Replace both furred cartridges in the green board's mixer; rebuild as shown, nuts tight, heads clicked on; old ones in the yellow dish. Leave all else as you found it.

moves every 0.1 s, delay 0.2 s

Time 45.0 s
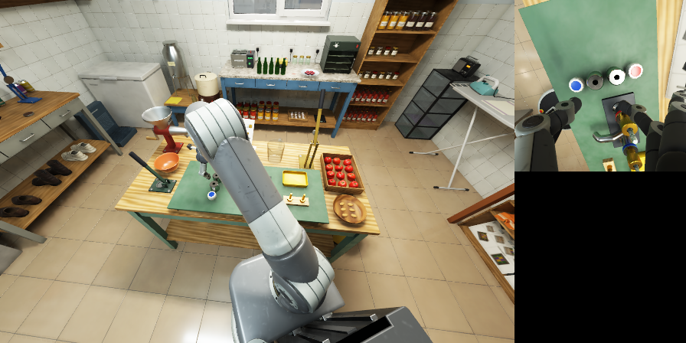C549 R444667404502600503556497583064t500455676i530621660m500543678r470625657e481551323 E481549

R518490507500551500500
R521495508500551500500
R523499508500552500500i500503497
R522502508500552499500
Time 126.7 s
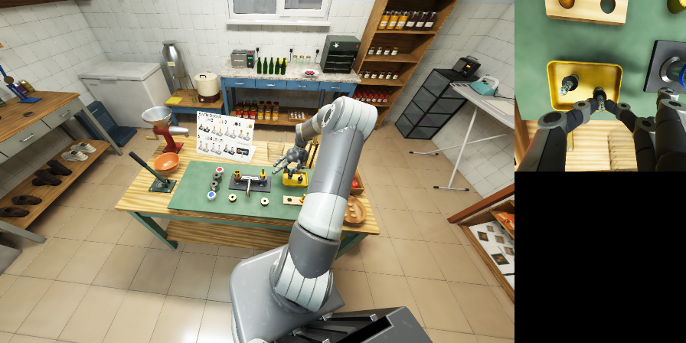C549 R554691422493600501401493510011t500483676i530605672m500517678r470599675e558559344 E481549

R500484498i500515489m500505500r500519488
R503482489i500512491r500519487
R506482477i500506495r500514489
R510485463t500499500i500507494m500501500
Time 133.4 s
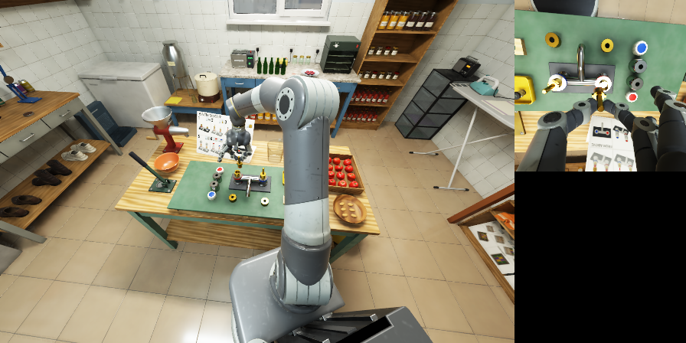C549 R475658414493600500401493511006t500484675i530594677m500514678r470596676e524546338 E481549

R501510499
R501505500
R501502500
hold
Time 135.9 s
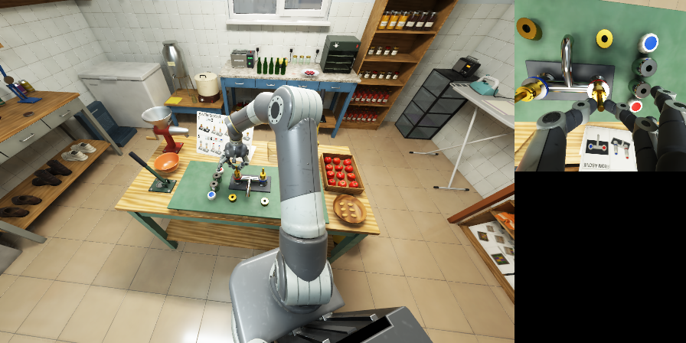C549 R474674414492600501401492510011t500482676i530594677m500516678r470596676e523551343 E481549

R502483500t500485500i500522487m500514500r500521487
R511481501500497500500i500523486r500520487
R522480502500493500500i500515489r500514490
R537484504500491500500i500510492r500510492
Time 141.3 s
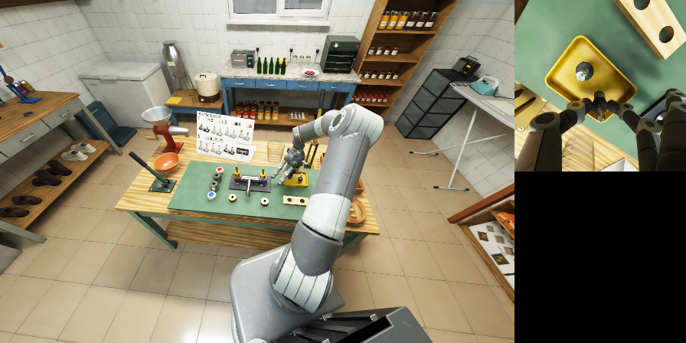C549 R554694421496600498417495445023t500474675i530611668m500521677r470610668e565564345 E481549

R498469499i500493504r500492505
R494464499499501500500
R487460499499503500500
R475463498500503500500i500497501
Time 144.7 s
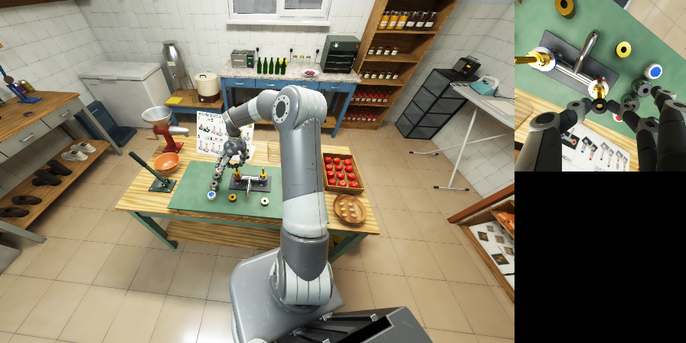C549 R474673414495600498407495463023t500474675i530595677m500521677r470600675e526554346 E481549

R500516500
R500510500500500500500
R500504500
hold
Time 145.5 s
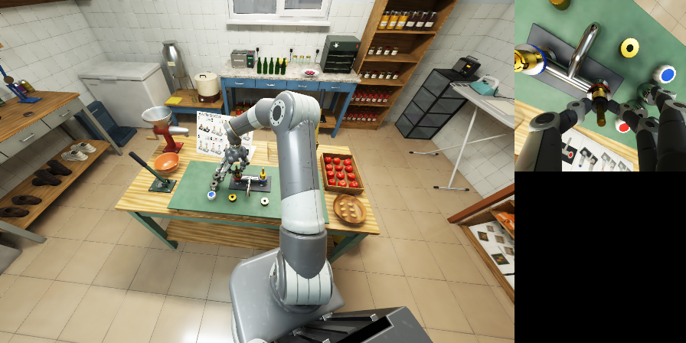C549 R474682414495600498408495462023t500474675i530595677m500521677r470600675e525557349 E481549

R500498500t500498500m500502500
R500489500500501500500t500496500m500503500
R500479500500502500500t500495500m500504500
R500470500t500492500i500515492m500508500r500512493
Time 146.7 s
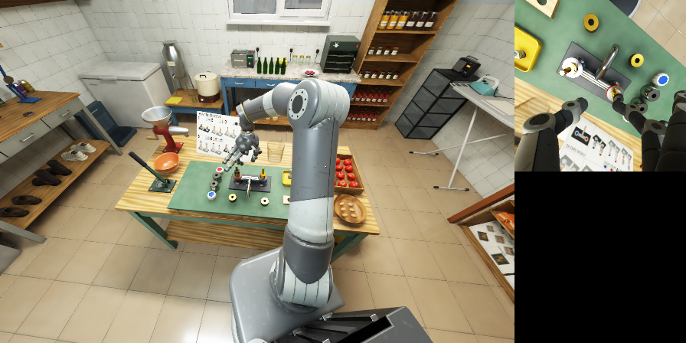C549 R495662413495600499409495458042t500466675i530623658m500532678r470617664e536545337 E481549

R552501500500497499500r500505496
R552501500500498500500r500505496
R552502499500498500500r500505495
R552505499500497499500
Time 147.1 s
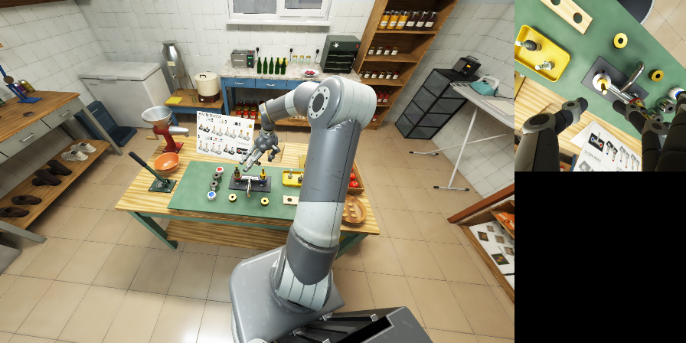C549 R518662413495600498411495454043t500466675i530624657m500532678r470621660e546544333 E481549

R552506500499497499500r500504497
R551507500499497500500r500505496e524506498
R551509500500497500500e525507498
R550513499500497500500r500501499
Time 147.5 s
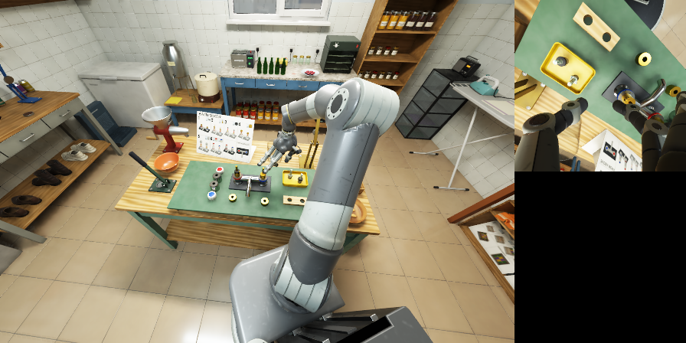C549 R541665413495600497414494450043t500466675i530624657m500532678r470623658e556545331 E481549

R548517500500497499500
R542523501500498499500r500501499
R534527500500498500500
R522526500501498500500
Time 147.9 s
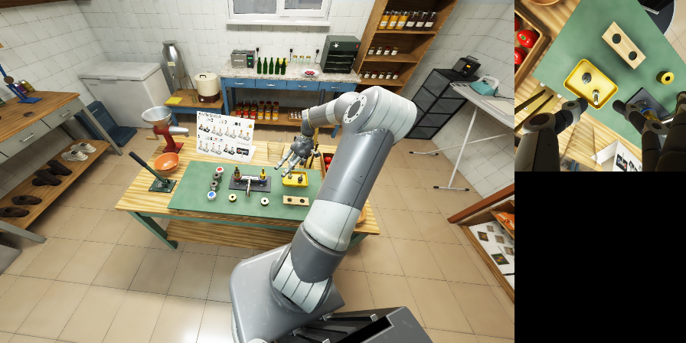C549 R562672413495600497416494446043t500466675i530624657m500532678r470623659e565550332 E481549

R510521500
R502514499
R499508500
R500503500
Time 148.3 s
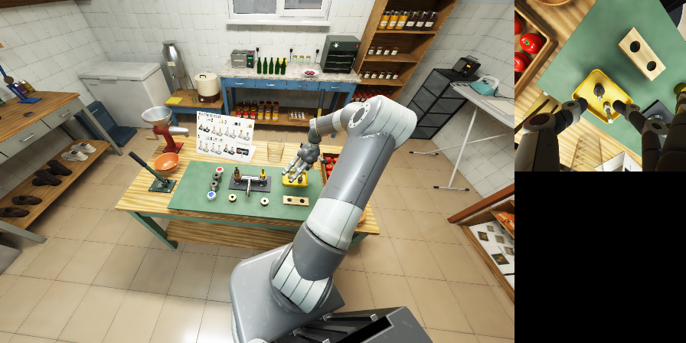C549 R568682413495600497417494445043t500466675i530624657m500532678r470623659e570555334 E481549

R500501500
hold
hold
R499508500
R498516501
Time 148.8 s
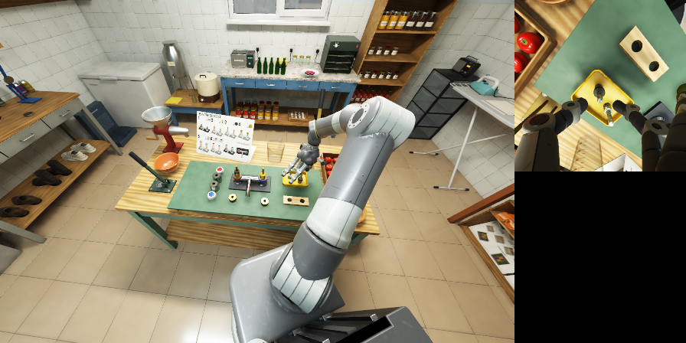C549 R568683413495600498417495445043t500466675i530624657m500532678r470623659e570555335 E481549

R499524501
R500527501
R500525500
R500519500
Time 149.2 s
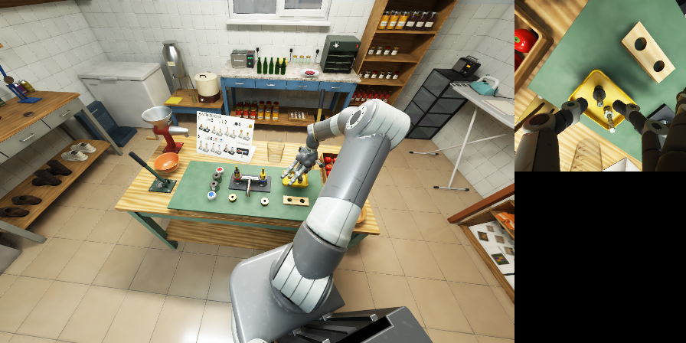C549 R568691413495600497417495445043t500466675i530624657m500532678r470623659e571560339 E481549

R500511499
R500505499
hold
R499501500
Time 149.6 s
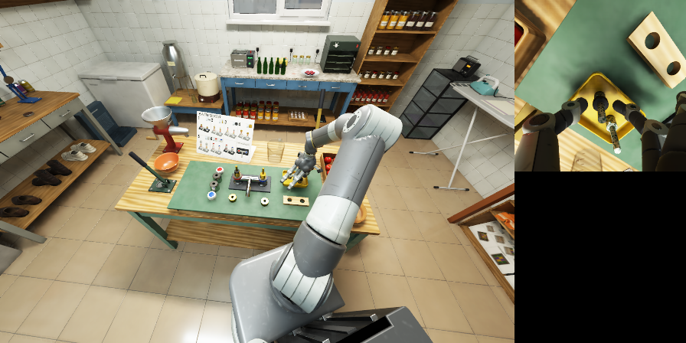C549 R568698413495600497417495445043t500466675i530624657m500532678r470623659e572563341 E481549

hold
hold
Rt500503500m500497500
Rt500504500m500496500
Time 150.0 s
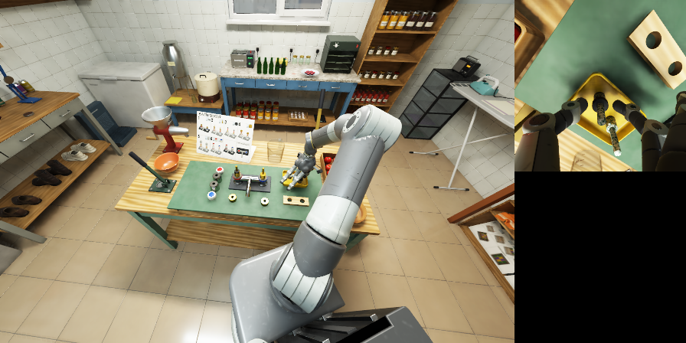C549 R567698413495600498417495445042t500466675i530624657m500532678r470623659e572563341 E481549

Rm500496500
Rt500504500m500496500
Rt500503501m500496501
Rt500503501m500496501
Rt500504500m500495500
Rt500505500m500494500
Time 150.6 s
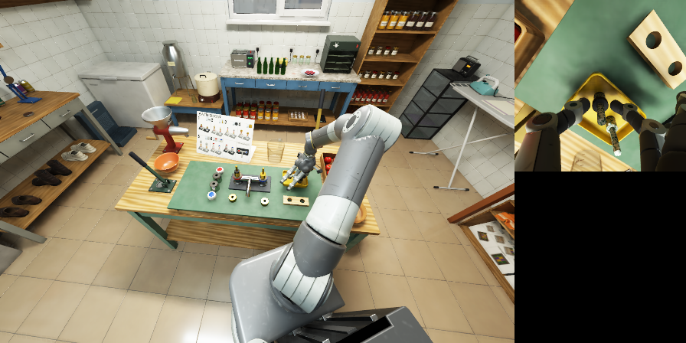C549 R567698413495600498417495445032t500471676i530624657m500527678r470623659e572563341 E481549

Rt500505500m500494500
Rt500501500m500498499
Rt500503499i500498502m500493497r500500499
Rt500507497i500493506m500487495r500496503
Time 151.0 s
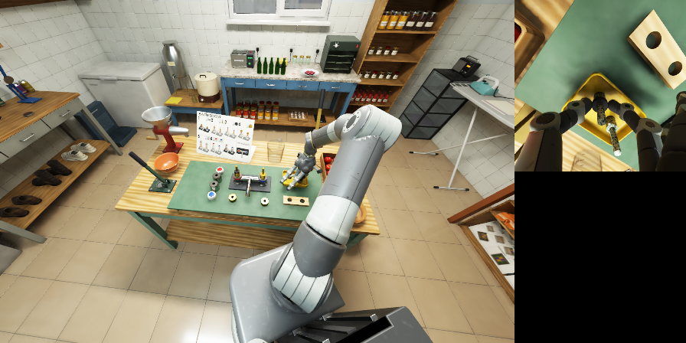C549 R567698413495600498417495445025t500474676i530624657m500523679r470623659e572563341 E481549

R500499500t500510496m500485494r500493506
R500495500i500492506m500486495r500493506
R500490500i500492506m500485495r500494504
R500484499i500492506r500495504
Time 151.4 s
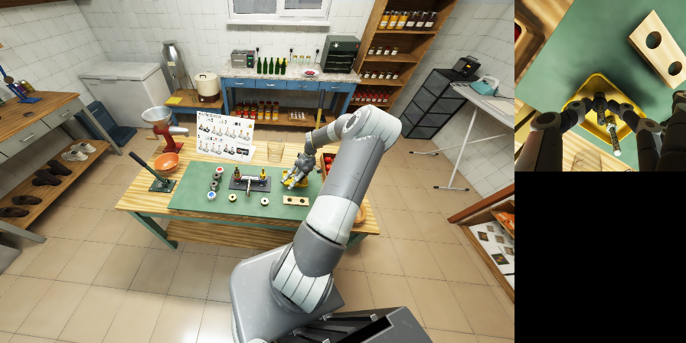C549 R567698413495600498417495445023t500475675i530618662m500522678r470615665e572563341 E481549

R500478500i500492505r500496503
R500472500i500492505r500494504
R499470500i500492505r500497502
R491469500i500492505r500499500
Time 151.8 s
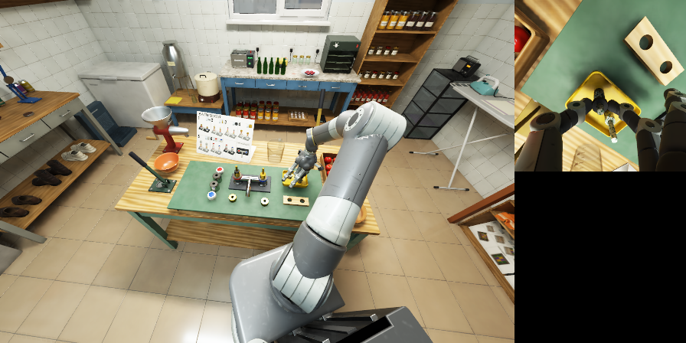C549 R567690413495600498417495445023t500475675i530609669m500522678r470610669e570558337 E481549

R481470499i500492504r500499500
R470474498499504500500
R461478498499509500500r500495503
R457482498499519500500i500496501r500494503
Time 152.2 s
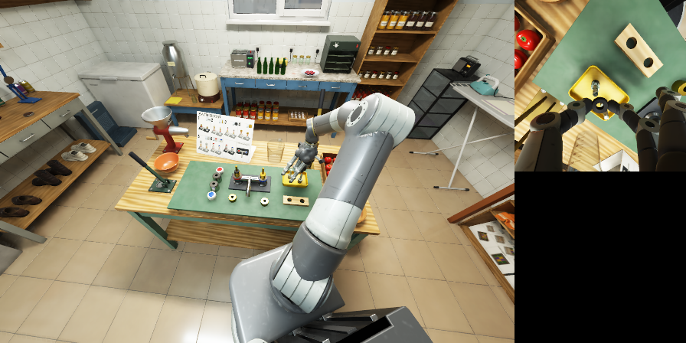C549 R562677413496600498416495446023t500475675i530599675m500521678r470606671e565550333 E481549

R456485497500529500500
R456487497500532500500
R456488497500533500500r500496501
R455489498500533501500
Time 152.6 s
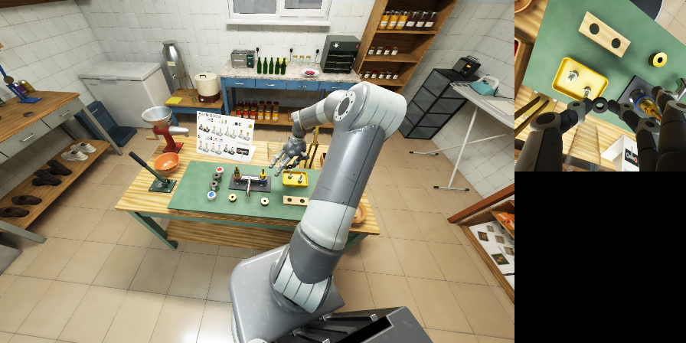C549 R543669412495600499403495477023t500475675i530594676m500521678r470600674e553544330 E481549

R455491498500532501500r500496502
R456493497499531500500
R459496497499529500500
R469502498500523500500
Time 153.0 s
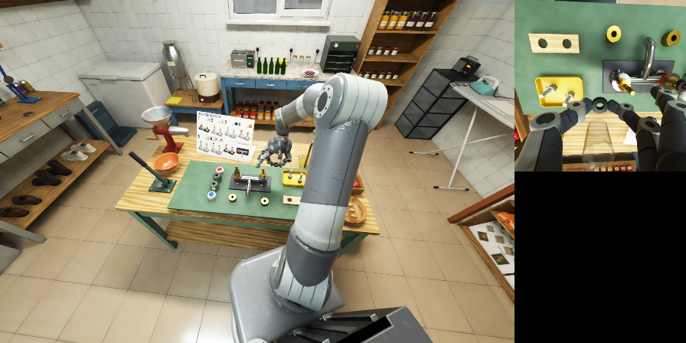C549 R523665411495600502404495526023t500475675i530594676m500521678r470596676e540540329 E481549

R480507499500516501500
R490507500500509501500
R498506500
hold
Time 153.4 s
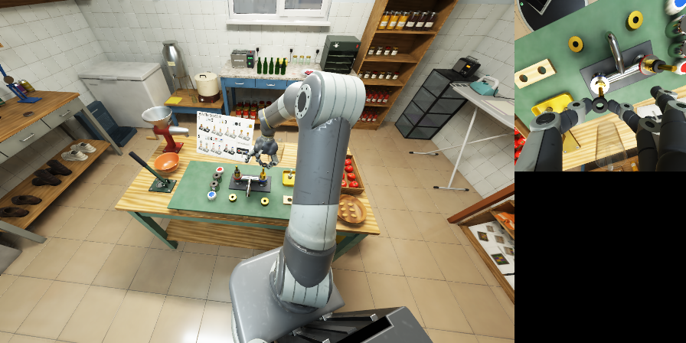C549 R511666410495600503417495555023t500475675i530594676m500522678r470595676e534540330 E481549

R501502500
hold
R500500500
hold
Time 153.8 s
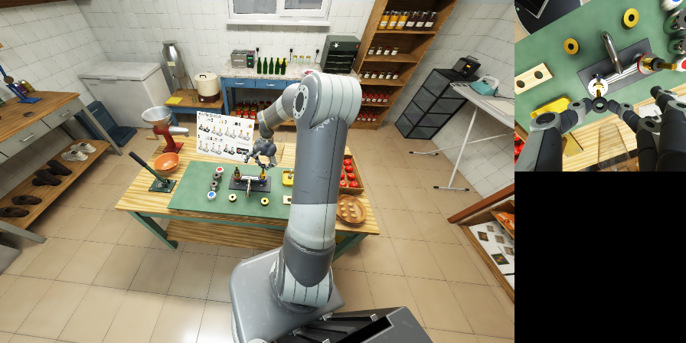C549 R511667410495600503417495556023t500475675i530594676m500521678r470595677e534541331 E481549

hold
R500504499
R500510499
R500518500
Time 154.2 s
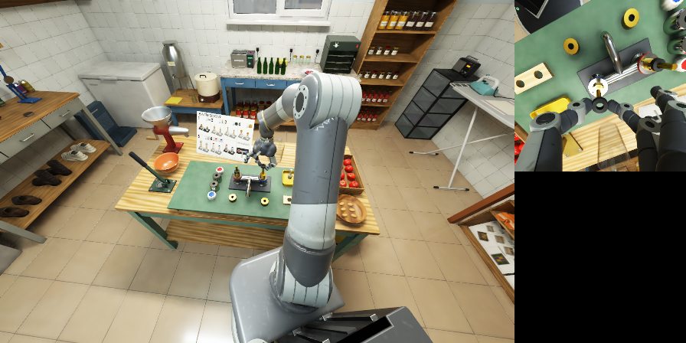C549 R511667410495600503417495556023t500475675i530594676m500522678r470595677e534541331 E481549

R500523500
R500525500
R500522500
R500516500e503507508
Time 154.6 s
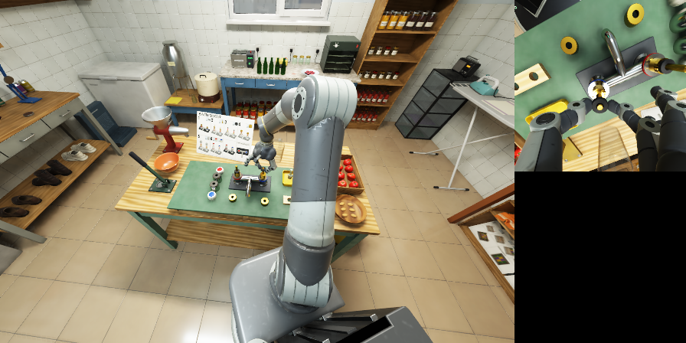C549 R511676410495600502417495556023t500475675i530594676m500521678r470595677e534544336 E481549

R500510500e503504505
Re501501502
hold
hold
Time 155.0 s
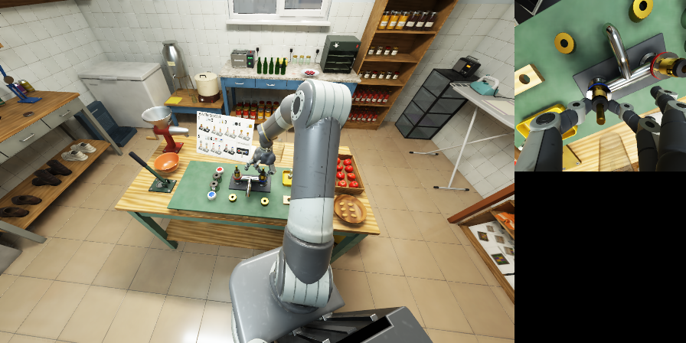C549 R511682410495600503417495556023t500475675i530594676m500521678r470595677e535547338 E481549

hold
Rt500505499m500493498
R500501500500499500500t500501500m500499500
R500500500t500498500m500501500
R500498500t500497500m500503500
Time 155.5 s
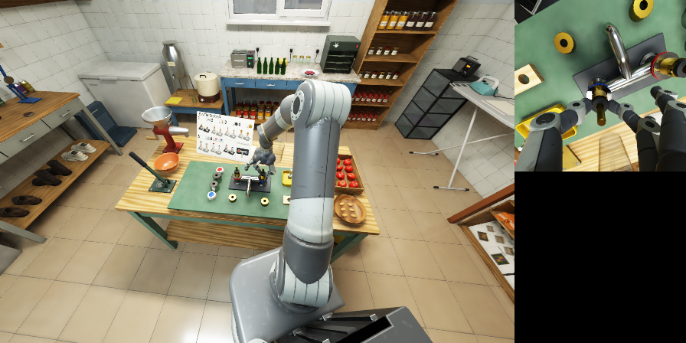C549 R511682410495600503417495556023t500475675i530594676m500522678r470595677e535547338 E481549

R499489500t500496500m500503500
R500479500500501500500t500492500i500509496m500509500r500509496
R500470500t500489500i500519490m500513500r500517491
R500468498500499500500t500490500i500518490r500518489
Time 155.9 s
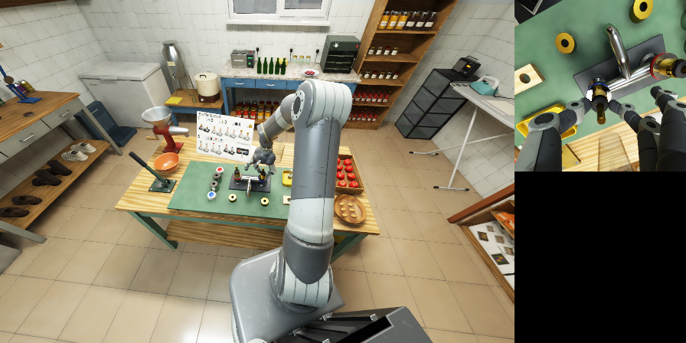C549 R510679410495600503417495555030t500471676i530594676m500525678r470595676e535544335 E481549

R501477492500488500500i500516490r500514491
R502490483500476499500i500513491r500512491
R502504473500463499500i500511492r500511491
R502514465499453500500i500507494
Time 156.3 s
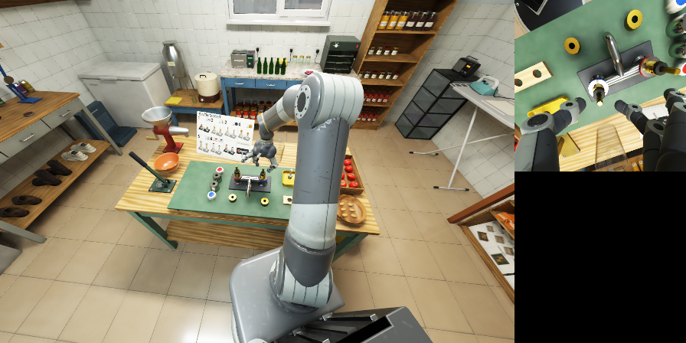C549 R511668407495600503411494545052t500461676i530615665m500537678r470615665e537539329 E481549

R502520462499449500500
R503522463500448499500i500502498
R502525465500448499500i500504497r500505496
R501529468499449500500
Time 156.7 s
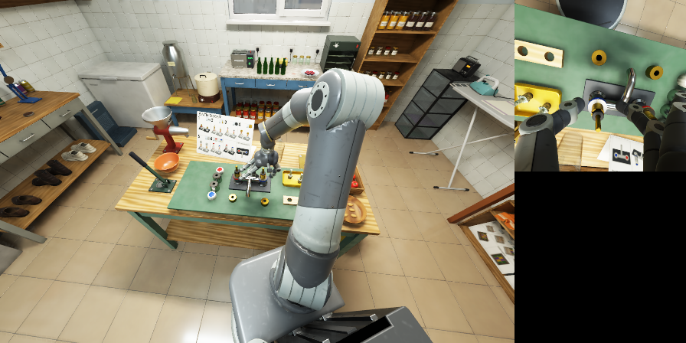C549 R511674392495600499403495475053t500461676i530622660m500537678r470619662e542538325 E481549

R501533474499450500500i500502498r500505496
R501534480500452500500
R501529487500461500500
R500522494500472500500
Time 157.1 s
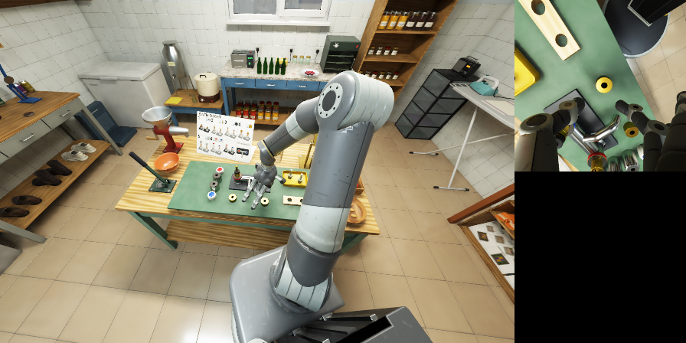C549 R512688379498600496450496413053t500461676i530625657m500537678r470625657e548542331 E481549

R500514499500485500500
R500507500r500502498
R500503500
hold
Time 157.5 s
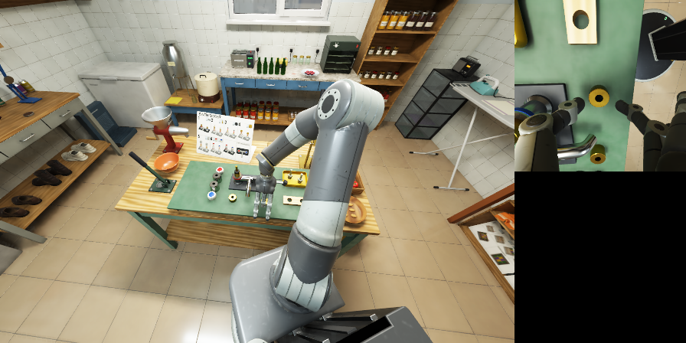C549 R512696377499600496484496401053t500461676i530625657m500537678r470623659e549547335 E481549

R500501500
Rr500503497
hold
hold
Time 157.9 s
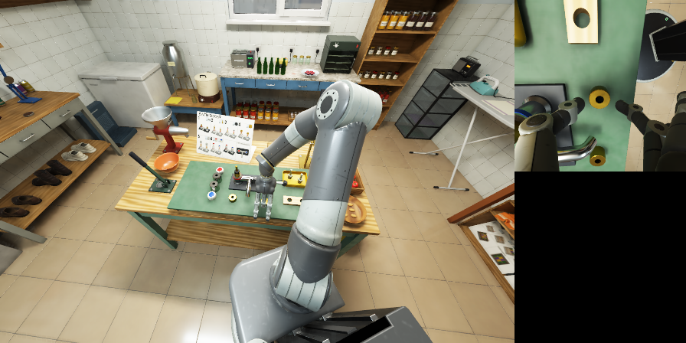C549 R512697377499600496484496401053t500461676i530625657m500537678r470623659e549547336 E481549

R500505500
R500511500
R500513500
R500512500
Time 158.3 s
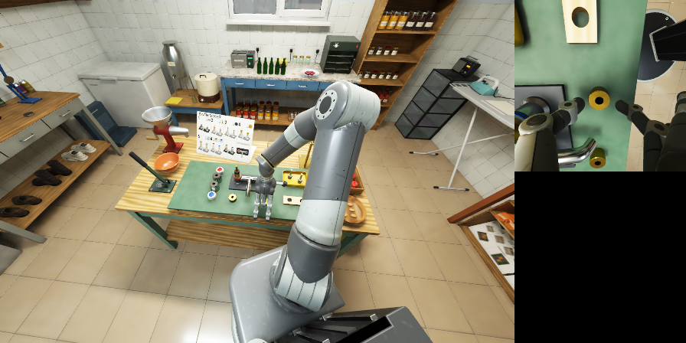C549 R512700377499600496483496401053t500461676i530625657m500537678r470622659e548548338 E481549

R501508500
R500504500
hold
hold
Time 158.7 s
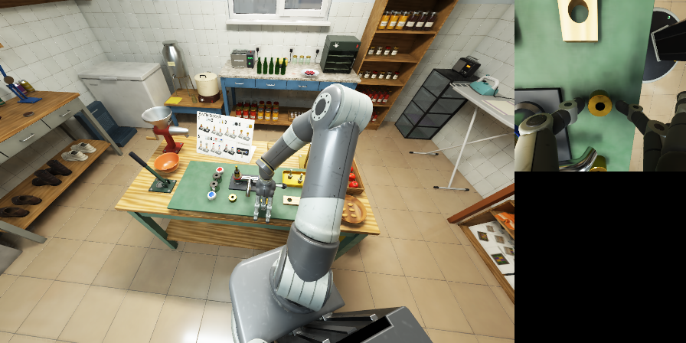C549 R513703377499600496483496401053t500461676i530625657m500537678r470622659e548551340 E481549

hold
Rt500505500m500495500r500502498
hold
Rm500495500
Rt500505500m500495500
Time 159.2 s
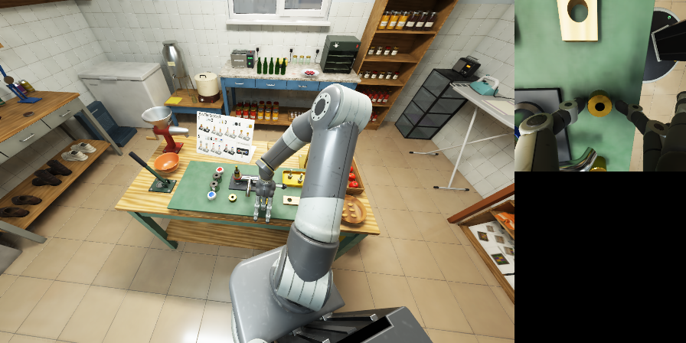C549 R512703377499600496483496401048t500463676i530625657m500534678r470622660e548551340 E481549

Rt500505500m500495500
Rt500505500m500495500
Rt500501500m500499500
R500500500t500507498i500497502m500489497r500502498
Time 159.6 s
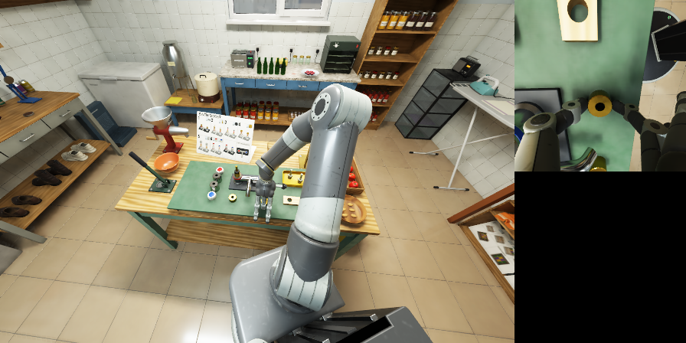C549 R513703377499600496483496401039t500467676i530625657m500530678r470621660e548551340 E481549

Rt500514496i500493506m500478493r500498502
Rt500519493i500493506m500470488r500494505
R500498500t500519494i500492506m500472489r500492506
R500494500t500520494i500492506m500471489r500492506
R500488500i500492506r500493505
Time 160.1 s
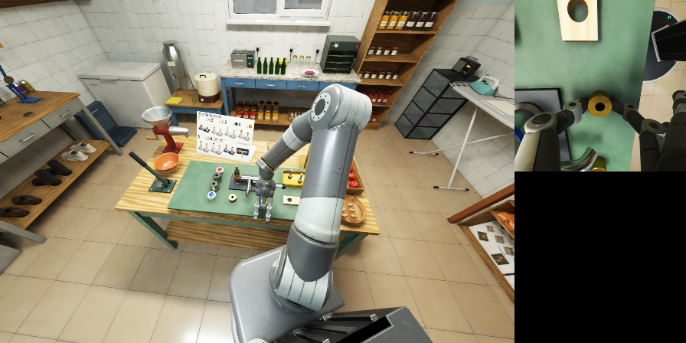C549 R513703377499600496483496401036t500469675i530618662m500528678r470618663e548550340 E481549

R500481501i500492505r500493505
R500471503i500492505r500494504
R500462506i500492505
R499458511500500500500i500492505r500499500
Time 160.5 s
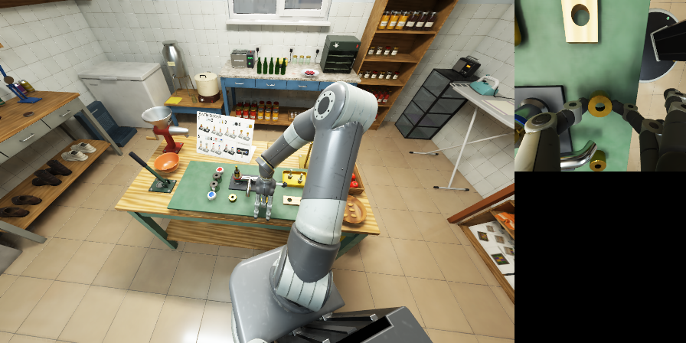C549 R513697377499600496483496402035t500469675i530609669m500528678r470609670e549546334 E481549

R498458516i500492504r500499500
R498460522i500495502r500498501
R499463529i500497501r500495503
R498468534i500496501r500494503
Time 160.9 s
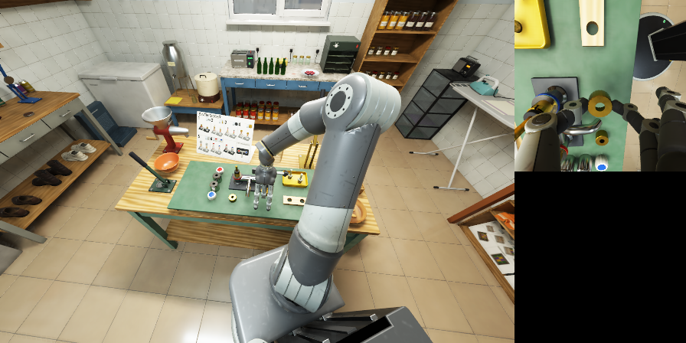C549 R512678383499600496483496401035t500469675i530599675m500528678r470605671e550539325 E481549

R498473538
R498478539
R498482537r500497501e501513517
R498490530
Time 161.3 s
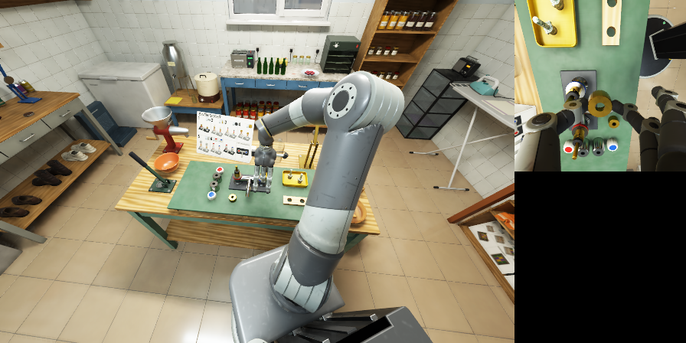C549 R512665398499600496483496401035t500469675i530594676m500528678r470599675e550542329 E481549

R499499521r500496501
R499505512
R499506505
R500504500
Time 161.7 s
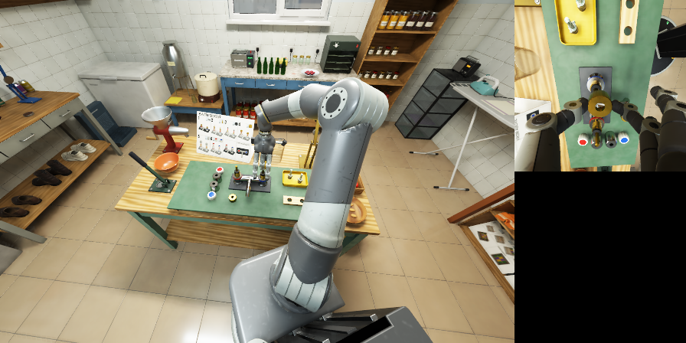C549 R511662409499600495483495401035t500469675i530594676m500528678r470595676e550546335 E481549

R500502499
hold
R500500500
hold
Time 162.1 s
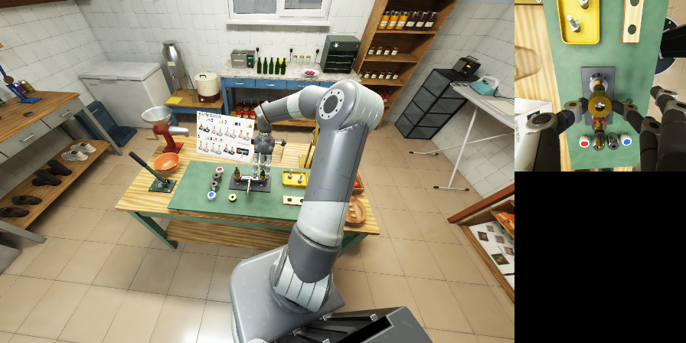C549 R511664410499600496483496401035t500469675i530594676m500528678r470594676e550547335 E481549

hold
R501503500
R501507499
R500513499
R500517500
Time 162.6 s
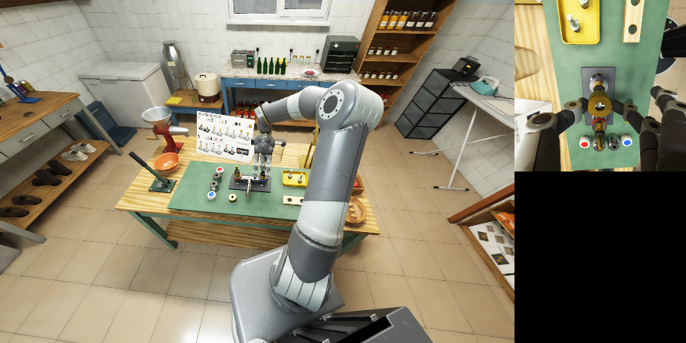C549 R511665410499600496483496401035t500469675i530594676m500528678r470594676e550547336 E481549

R500521500
R500522500
R500520500
R500518500
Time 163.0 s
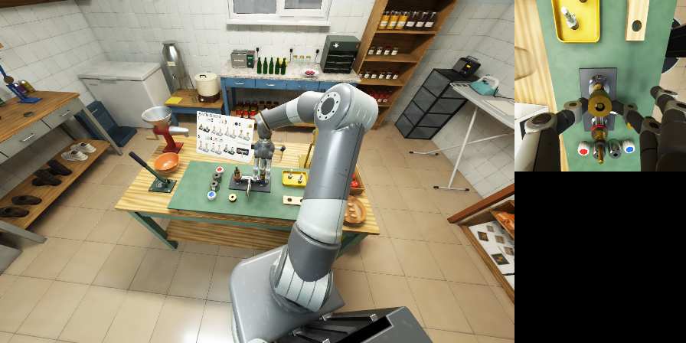C549 R511674410499600496483496401035t500469675i530594676m500528678r470594676e550551340 E481549

R500512499
R500507499501504500500
R500504499500522500500
R499504500500542500500
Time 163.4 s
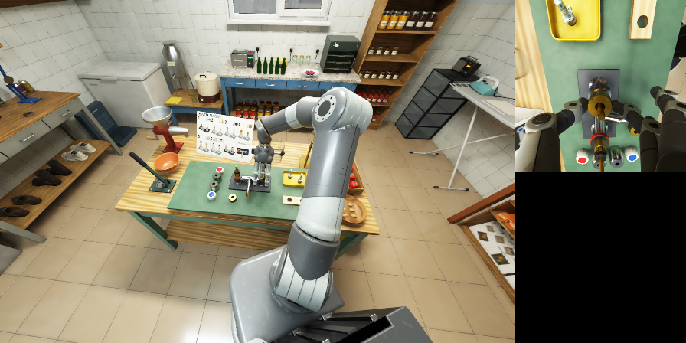C549 R511679410499600496481496402035t500469675i530594676m500528677r470594676e550553342 E481549

R501501500500551499500
R501501499500552500500
R501501500500552500500
R501501500500552500500
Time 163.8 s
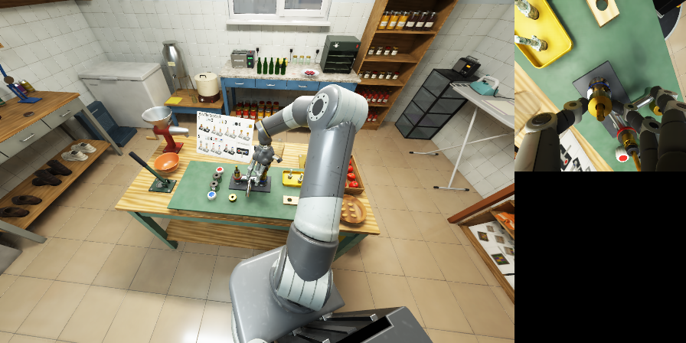C549 R511680410497600498422496438035t500469675i530594676m500528678r470594676e545550341 E481549

R500501500500553500500
R500501500500552500500
R500501500500552500500
R500501500500552500500
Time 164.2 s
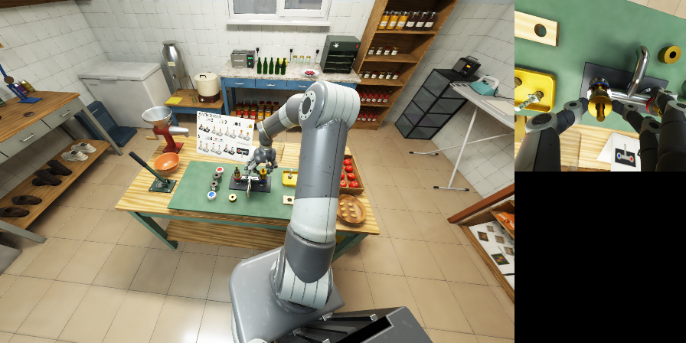C549 R511680410496600500401496513035t500469675i530594676m500528678r470594676e538547339 E481549

R500501500500552500500
R500500500500552500500
R500501500500553500500e483497496
R500501500501553500500
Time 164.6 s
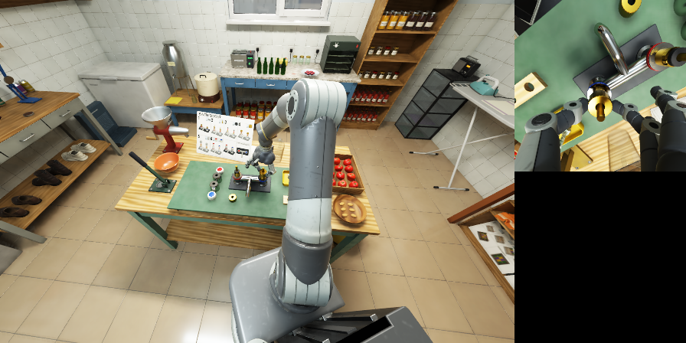C549 R511680410498600503440496580035t500469675i530594676m500528678r470594676e530545337 E481549

R500500500501553500500
R500501500500554500500
R500501501500554500500
R500500501500554500500
